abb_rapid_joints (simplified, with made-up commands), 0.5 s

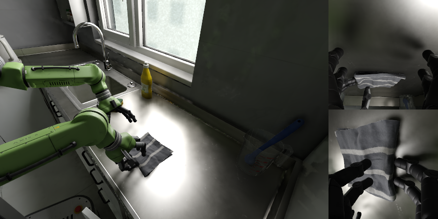R joints -17 -19 21 87 160 72 -19, 471 -81 30, 45 13 -89, -85 -24 -47, 36, tips 18 -26 146, 18 26 146, -18 26 146, -18 -26 147. L joints 1 -25 46 62 52 -83 -136, 462 93 30, 24 -44 -87, 88 48 0, 126, tips 18 72 147, 18 -72 146, -18 -72 146, -18 72 146. Torso joints 835. Camera 380 -439 513, 40 71 -59, 89 -46 5
T_ROB_R: MoveAbsJ [-16.6,-19.1,20.6,87.4,160.1,71.8,-19.2], v10, fine, tool0;
T_ROB_R: g_MoveTo 36.4;
T_ROB_R: Set_thumb [18.3,-26.3,146.3];
T_ROB_R: Set_index [18.4,26.2,146.5];
T_ROB_R: Set_middle [-18.4,26.3,146.2];
T_ROB_R: Set_ring [-18.4,-26.4,146.6];
T_ROB_L: MoveAbsJ [0.9,-24.9,45.6,61.7,51.7,-82.6,-135.8], v10, fine, tool0;
T_ROB_L: g_MoveTo 126.1;
T_ROB_L: Set_thumb [18.2,71.6,146.6];
T_ROB_L: Set_index [18.4,-72.2,146.3];
T_ROB_L: Set_middle [-18.4,-72.2,146.4];
T_ROB_L: Set_ring [-18.4,71.5,146.4];
Set_torso [835.0];

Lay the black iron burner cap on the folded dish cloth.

T_ROB_R: MoveAbsJ [-14.0,-20.5,24.8,90.9,158.8,81.4,-24.4], v80, fine, tool0;
T_ROB_R: g_MoveTo 73.0;
T_ROB_R: Set_thumb [18.3,-46.4,146.3];
T_ROB_R: Set_index [18.4,46.3,146.5];
T_ROB_R: Set_middle [-18.4,46.5,146.3];
T_ROB_R: Set_ring [-18.4,-46.5,146.7];
T_ROB_L: MoveAbsJ [1.6,-30.0,53.3,65.9,50.4,-93.6,-125.7], v100, fine, tool0;
T_ROB_L: Set_index [18.4,-71.7,146.2];
T_ROB_L: Set_middle [-18.4,-71.7,146.3];
T_ROB_L: Set_ring [-18.4,71.8,146.3];
